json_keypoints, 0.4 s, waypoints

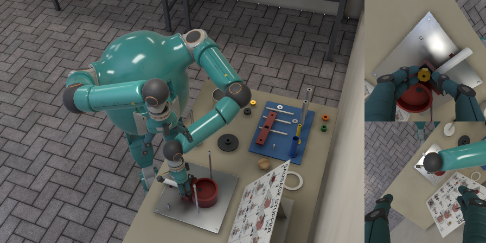R 501 -66 451, 0 0 -100, 0 100 0, 126, tips 0 -75 146, 12 74 147, -12 74 147. L 451 -30 82, 7 2 -100, -100 1 -7, 25, tips 0 21 145, 12 -20 147, -12 -20 146. Base. Camera 1247 -220 1463, -61 18 -77, 38 92 -10
{"right": {"points": [500.9, -65.5, 570.6, 501.0, -138.9, 450.8, 501.0, 7.2, 450.3], "thumb": [0.0, -74.9, 145.6], "index": [11.5, 73.6, 146.7], "middle": [-11.5, 73.6, 146.7]}, "left": {"points": [443.1, -32.7, 202.1, 428.9, -29.7, 80.9, 473.5, -30.0, 83.9], "thumb": [0.0, 21.4, 145.3], "index": [11.5, -20.4, 146.6], "middle": [-11.5, -20.4, 146.5]}, "base": [0.0, 0.0, 0.000]}

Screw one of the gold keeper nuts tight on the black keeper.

{"right": {"points": [500.7, -65.6, 570.3, 500.9, -139.0, 450.5, 500.8, 7.1, 450.1]}, "left": {"points": [443.9, -35.5, 202.1, 438.7, -50.9, 81.1, 465.0, -14.6, 83.7], "thumb": [0.0, 20.8, 145.2], "index": [11.5, -20.0, 146.5], "middle": [-11.5, -19.6, 146.4]}, "base": [-0.2, 0.0, 0.000]}
